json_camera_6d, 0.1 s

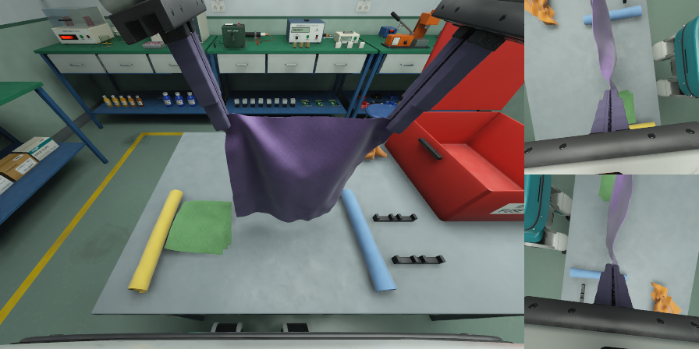R 215 -83 279, -25 64 73, 1 -75 66, 2. L -65 -86 274, 25 64 72, 0 75 -67, 2. Base. Head 0 48. Camera 1299, 0 -67 -74
{"right": {"position": [0.215, -0.083, 0.279], "rotation": [-0.968, -0.169, -0.185, 0.006, -0.753, 0.658], "gripper": 0.002}, "left": {"position": [-0.065, -0.086, 0.274], "rotation": [0.969, -0.166, -0.181, 0.004, 0.747, -0.665], "gripper": 0.002}, "base": [0.000, 0.000, 0.000], "head": [-0.002, 0.839]}

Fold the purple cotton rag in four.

{"right": {"position": [0.216, -0.081, 0.274], "rotation": [-0.974, -0.153, -0.170, 0.000, -0.744, 0.668], "gripper": 0.002}, "left": {"position": [-0.065, -0.080, 0.274], "rotation": [0.966, -0.172, -0.194, -0.002, 0.743, -0.669], "gripper": 0.000}, "base": [0.000, 0.000, 0.000], "head": [-0.003, 0.839]}
